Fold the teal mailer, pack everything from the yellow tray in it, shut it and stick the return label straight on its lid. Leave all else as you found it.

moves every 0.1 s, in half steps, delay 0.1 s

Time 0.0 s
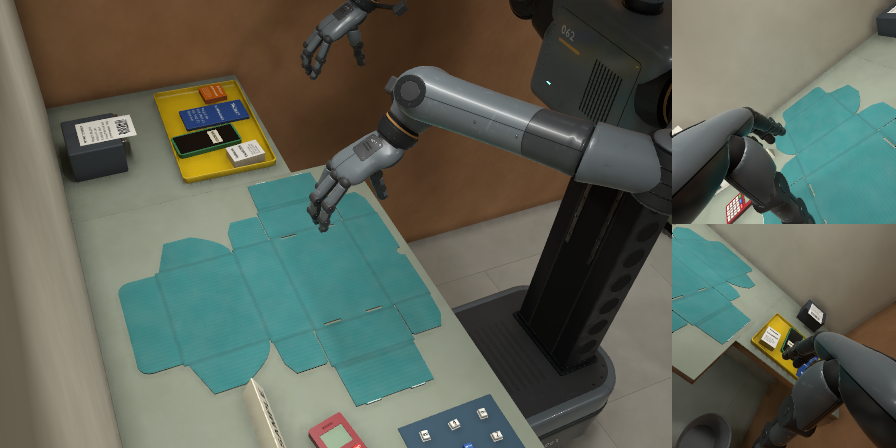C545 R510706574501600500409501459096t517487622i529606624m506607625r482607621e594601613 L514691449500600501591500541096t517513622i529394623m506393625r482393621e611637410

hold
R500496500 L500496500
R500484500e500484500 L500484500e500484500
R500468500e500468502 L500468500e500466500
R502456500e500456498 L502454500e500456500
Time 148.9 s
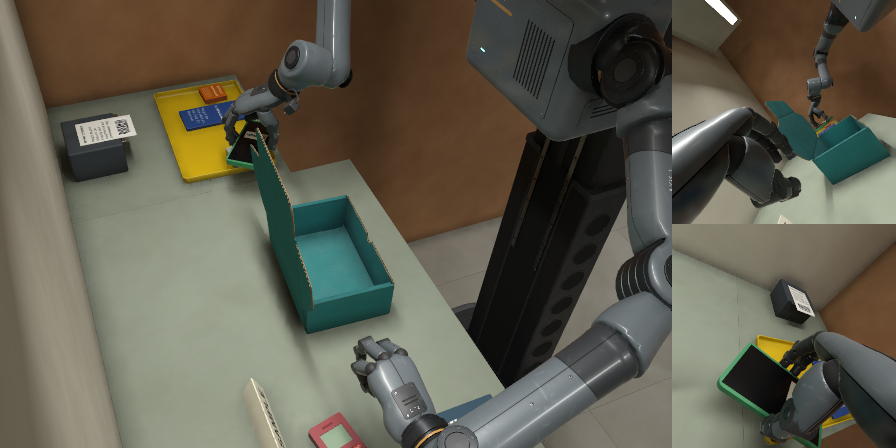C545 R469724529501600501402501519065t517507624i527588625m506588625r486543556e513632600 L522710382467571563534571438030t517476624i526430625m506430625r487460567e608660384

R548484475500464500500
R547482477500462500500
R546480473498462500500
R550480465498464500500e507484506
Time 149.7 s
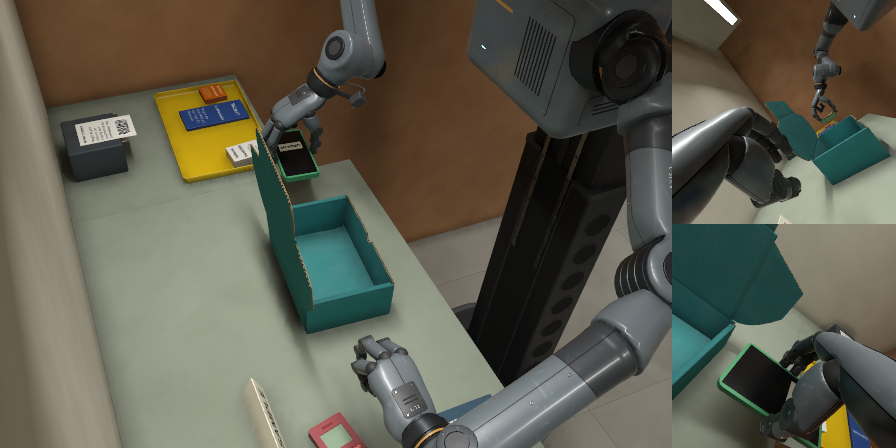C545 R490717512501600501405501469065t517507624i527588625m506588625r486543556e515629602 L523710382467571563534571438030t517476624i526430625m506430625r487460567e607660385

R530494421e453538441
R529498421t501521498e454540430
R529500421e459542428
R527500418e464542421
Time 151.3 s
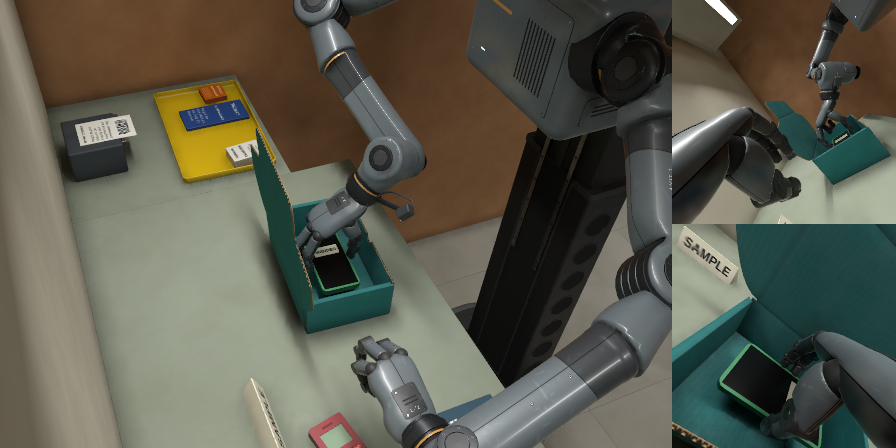C545 R507736459502600501405502468065t517507624i527588625m506588625r486543556e501660548 L523710382467571562534571438030t517476624i526430625m506430625r487460567e608660385

R500528502e506512500
R500518502e504508501
R500514502e502506499
R500508500
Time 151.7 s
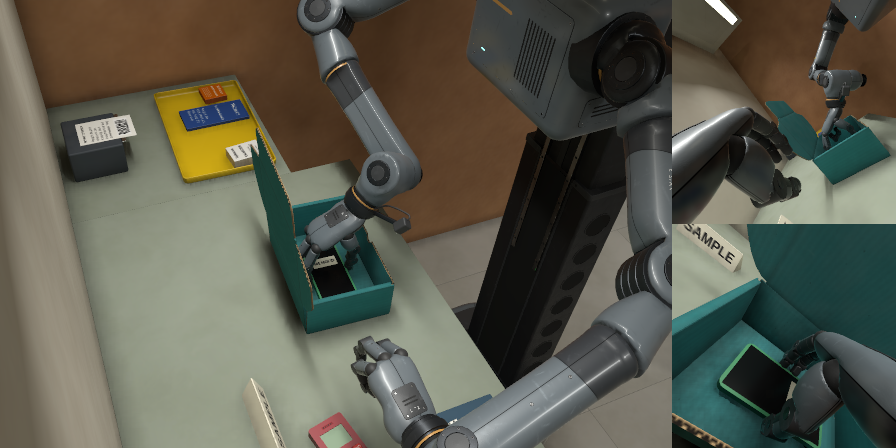C545 R507743459501600501405502468065t517507624i527588625m506588625r486543556e503663548 L523710382467571563534571438030t517476624i526430625m506430625r487460567e608660385

hold
R500500500
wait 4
R502500500
hold
hold
hold
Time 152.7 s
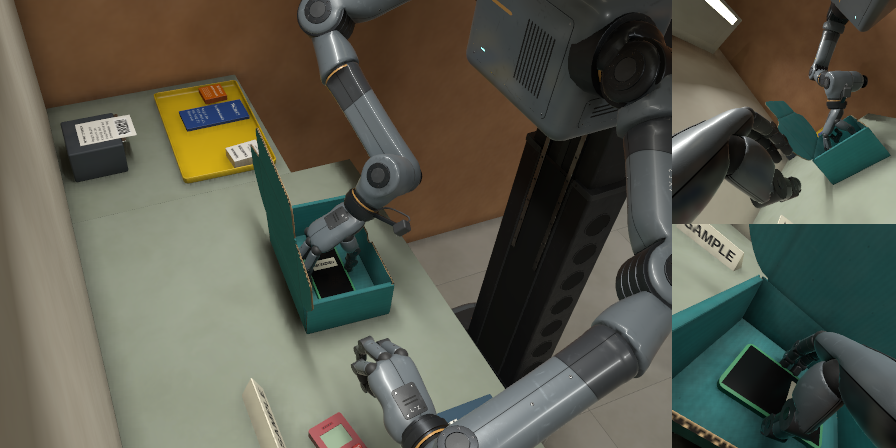C545 R507743459501600501405501468065t517507624i527588625m506588624r486543556e503664548 L523710382467571563534571438030t517476624i526430625m506430625r487460567e608660385

R500502500
R500506500
R500498500
hold
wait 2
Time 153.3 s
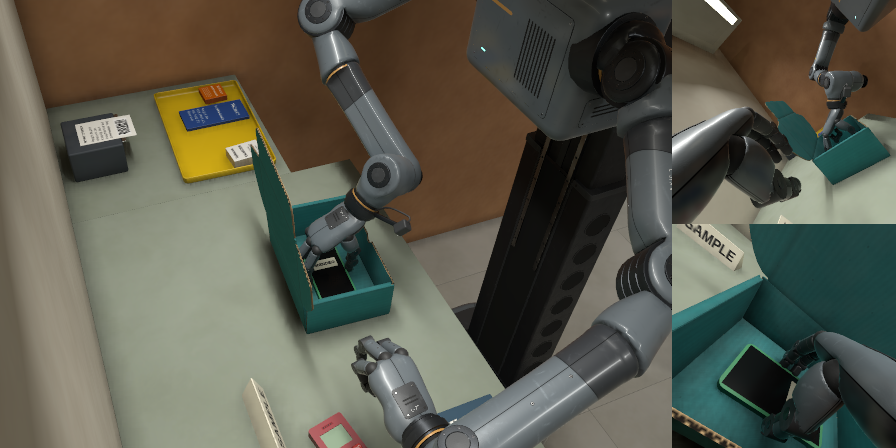C545 R507743459501600501405501468065t517507624i527588625m506588624r486543556e503664548 L523710382467571563534571438030t517476624i526430625m506430625r487460567e608660385

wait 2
Rt501519498
R502500500t500509500i500495500m500496500
Rt500500501i500501500m500501500
Rt500499500
Rt500499500i500502500m500502500
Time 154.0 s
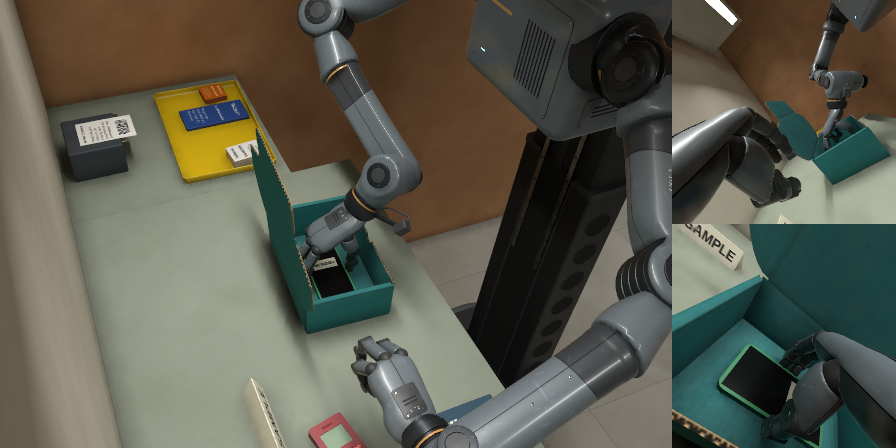C545 R507743459501600501405502468068t516505624i527589625m506590624r486543556e503664548 L523710382467571563534571438030t517476624i526430625m506430625r487460567e608660384

Rt500499500i500502500m500502500
Rt500497500i500503500m500503500
Rt501492500i501507500m500507500r500499504
Rt501494500i500505500m500506500r500498506
Rr500498507
Rr500499506
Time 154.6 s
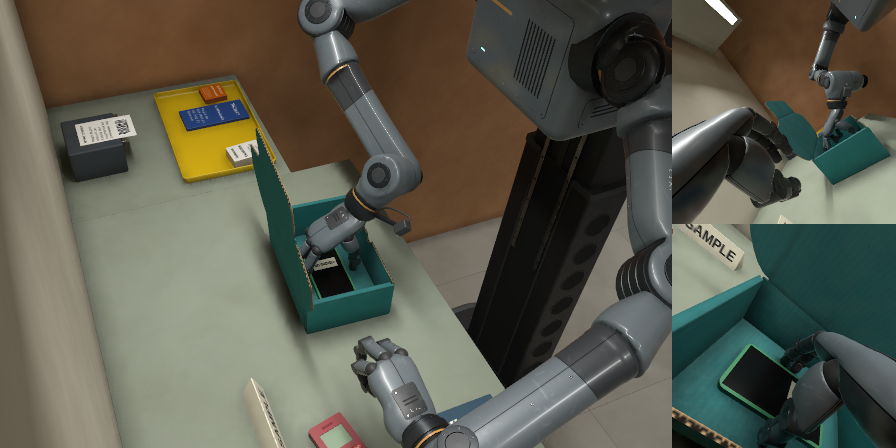C545 R507743459501600501405502468082t517498624i528596625m506596624r487541561e503664548 L523710382467571563534571438030t517476624i526430625m506430625r487460567e608660385

Rm500499500
Rr500500503
hold
R500498500
hold
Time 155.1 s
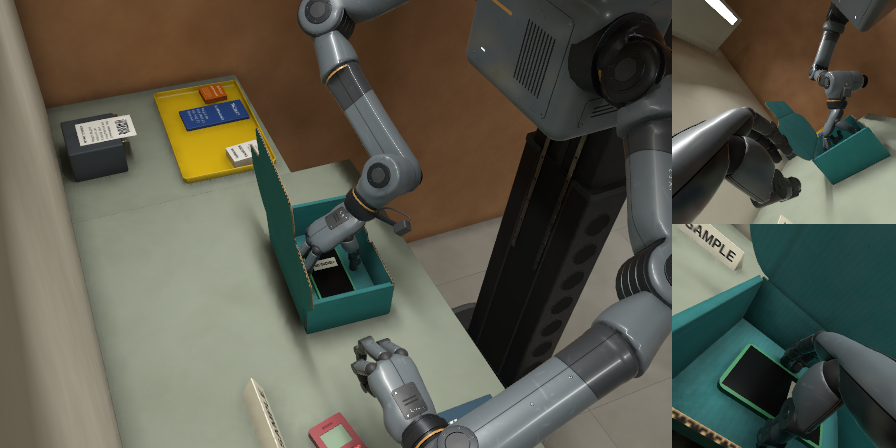C545 R507743459501600501405502468082t517498624i528596625m506596624r487540566e503664548 L523710382467571563534571438030t517476624i526430625m506430625r487460567e608660385

R500496500
R500492502
R500484502
R500464502
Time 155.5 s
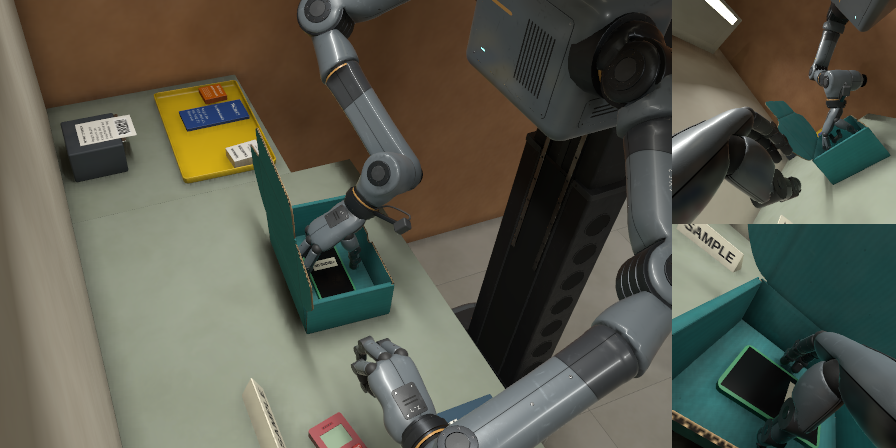C545 R507742459501600501405502468082t517498624i528596625m506596624r487541567e503664548 L523710382467571563534571438030t517476624i526430625m506430625r487460567e608660385

R500438502498500501500
R501418502e482464514
R504406507e481456512
R498422532e485460535
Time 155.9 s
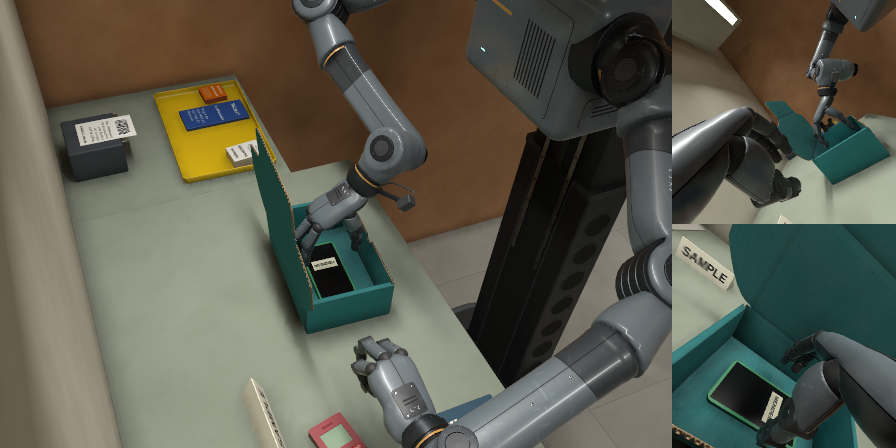C545 R508728460501600499405501468082t517498624i528596625m506596624r487541567e500659551 L523710382467571563534571438030t517476624i526430625m506430625r487460567e608660385

R483452568e492462572
R470480592e501462595
R467496603e510458606
R467502605
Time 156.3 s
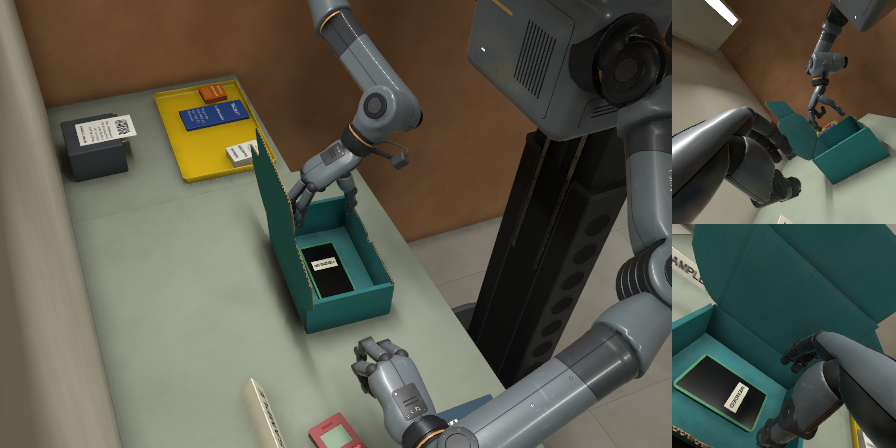C545 R503718475501600500405500468082t517498624i528596625m506596624r487541567e498650565 L523710382467571563534571438030t517476624i526430625m506430625r487460567e608660385

R469504604
R468502601
R466500603e548440595
R463500604e556434589
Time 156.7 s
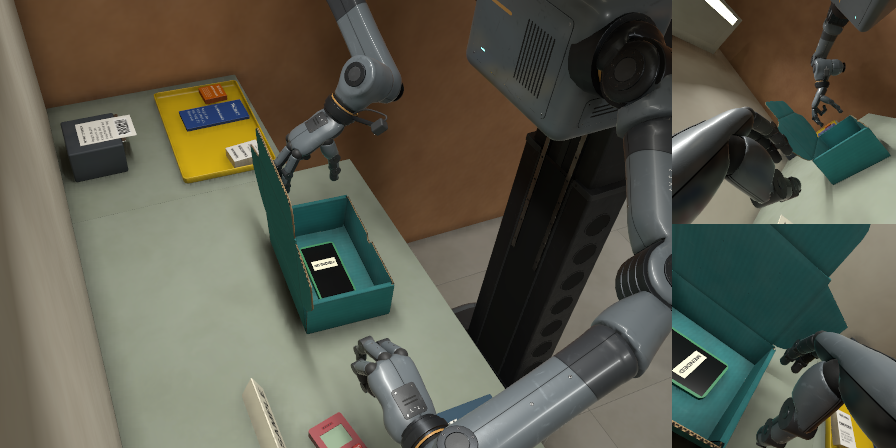C545 R496719497501600500405501468082t517498624i528596625m506596624r487541567e505641588 L523710382467571563534571438030t517476624i526430625m506430625r487460567e608660385

R461500604e561438577
R456500600500506500500e559438560
R453502595500514500500t500499500i500501500m500501500
R451504587500524500500
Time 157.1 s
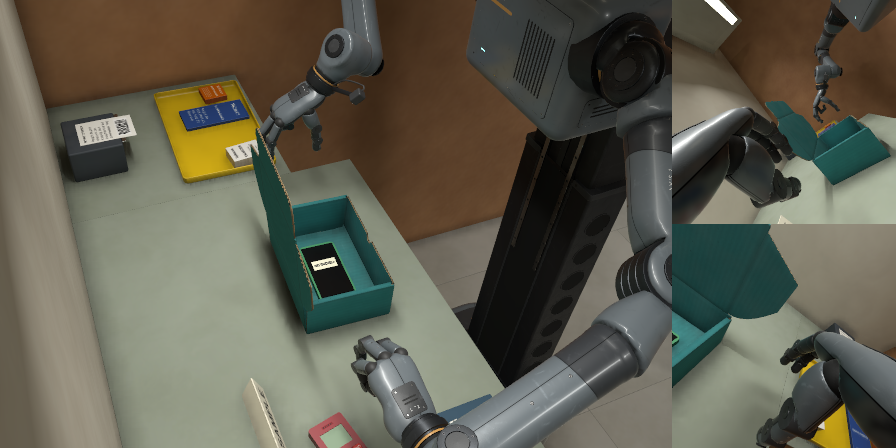C545 R487719520501600499404500470082t517498624i528596625m506596624r487541567e518627605 L523710382467571563534571438030t517476624i526430625m506430625r487460567e608660384

R451504578500534500500
R454504569500538500500
R458506559500538500500t500499500m500501500
R460504550502538500500
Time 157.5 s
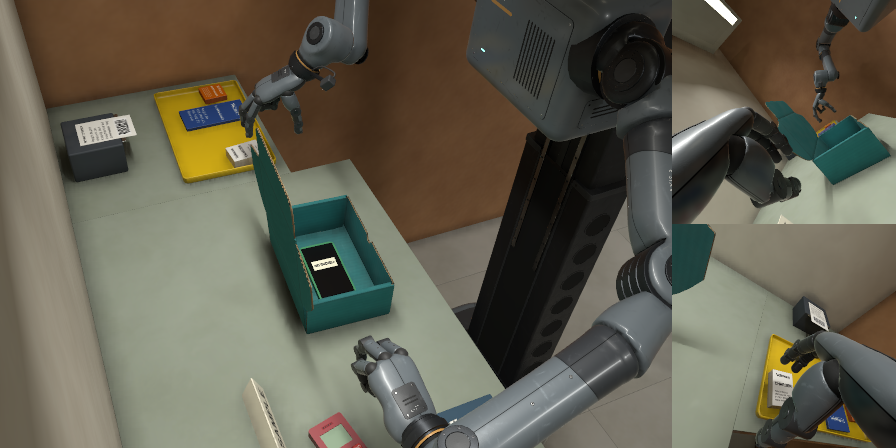C545 R477720536501600499400501495084t517497624i528597625m506597624r487541567e524621610 L523710382467571563534571438030t517476624i526430625m506430625r487460567e608660384

R461504546502538500500i500501500
R464504544500538500500
R463504546500538500500m500501500
R463504546500538500500
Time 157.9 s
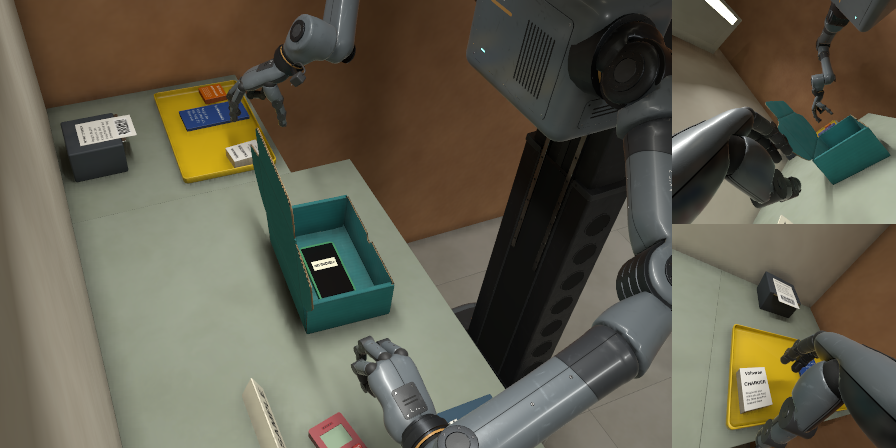C545 R468721546501600499403501524086t517496624i528598625m506597624r487541567e524621609 L523710382467571563534571438030t517476624i526430625m506430625r487460567e608660384

R461504546500536500500t500499500
R460504543502536500500
R460504543502538500500i500501500m500501500e483504487
R462506544500538500500
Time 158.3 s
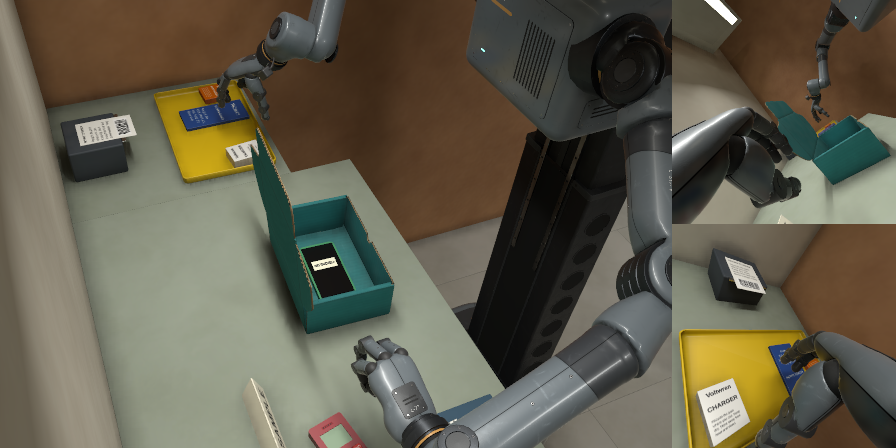C545 R460722557501600499413501550087t517495624i528598625m506598624r487541567e522622608 L523710382467571562534571438030t517476624i526430625m506430625r487460567e608660384

R462506544500538500500
R461504546502538500500
R460502545502538500500t500499500m500501500
R461504546500538500500
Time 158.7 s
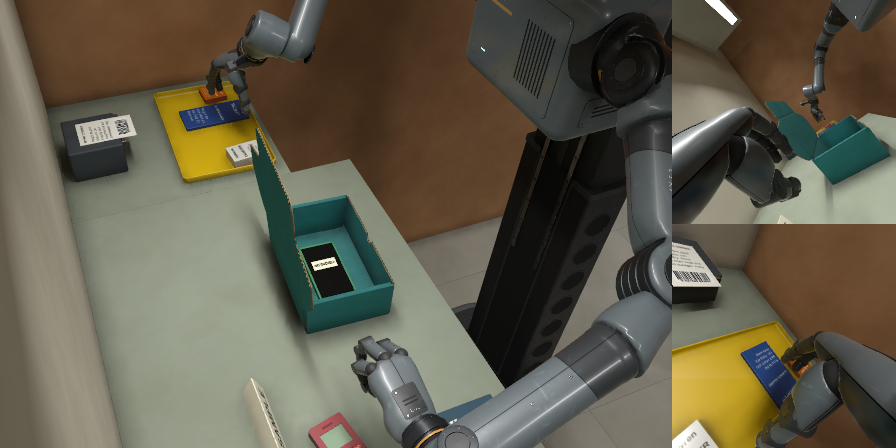C545 R451723567500600499432501573088t517495624i528599625m506599624r487541567e519623606 L523710382467571563534571438030t517476624i526430625m506430625r487460567e608660384

R462504544500536500500
R462514542500534500500i500501500
R466532537500530500500
R479534526502520500500
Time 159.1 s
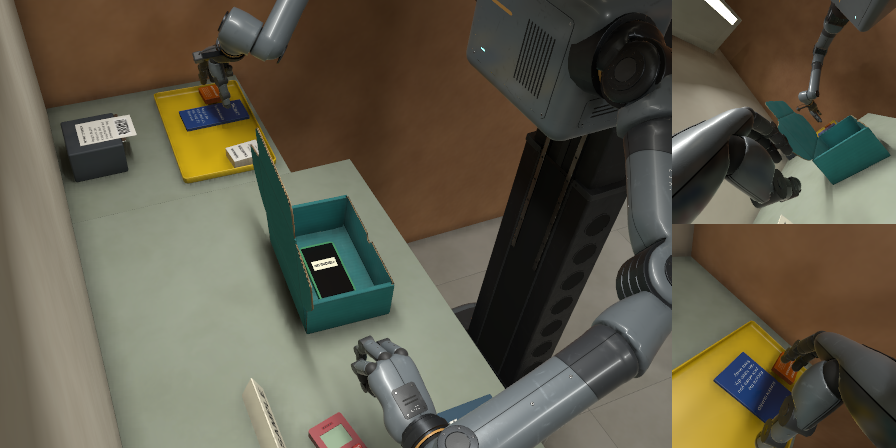C545 R443726576500600498454502589090t516494624i528600625m506600624r487541567e515627602 L523710382467571562534571438030t517476624i526430625m506430625r487460567e608660384

R491516510502510500500
R500502502
hold
hold
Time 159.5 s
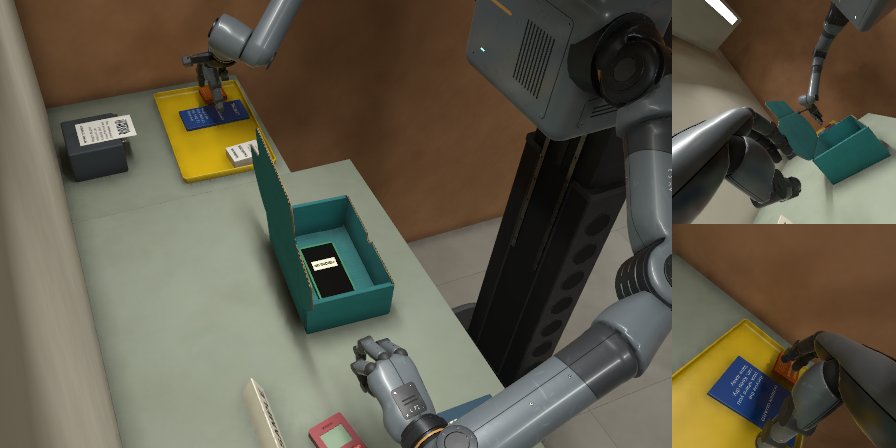C545 R441729578500600499460501592090t516494624i528600625m506600624r487541567e513630600 L523710382467571563534571438030t517476624i526430625m506430625r487460567e608660384

hold
R494514500487500501500t500501500i500499500m500499500
R489526501474500504500t500505501i500497500m500497500r500500499
R491536502476500504500t500502500m500498500r500499500e507502506
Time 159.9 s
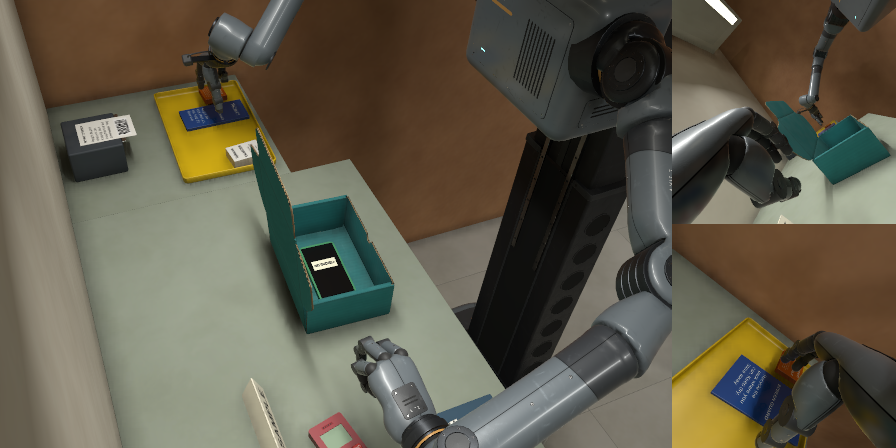C545 R440731578500600492460507591089t516494624i528599625m506599624r487541567e513631600 L523710382467571563534571438030t517476624i526430625m506430625r487460567e608660384

R494538499483500504500t500505501i500497501m500497501e499506498
R497532497489500503500t500511501i500495501m500494500r500500498
R498520500t500499499i500501500m500501500r500501500
R502514500i500501499m500502500r500500501
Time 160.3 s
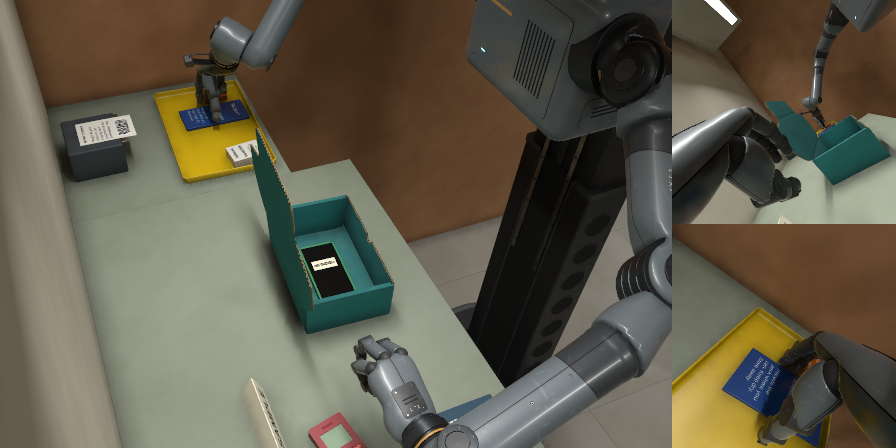C545 R439738578497598481460516590076t517502625i528595626m506594625r487540565e513632600 L522710382467571563534571438030t517476624i526430625m506430625r487460567e608660384

R502512499i500503499
R506510493r500500501
R508508485m500503500
R509508482
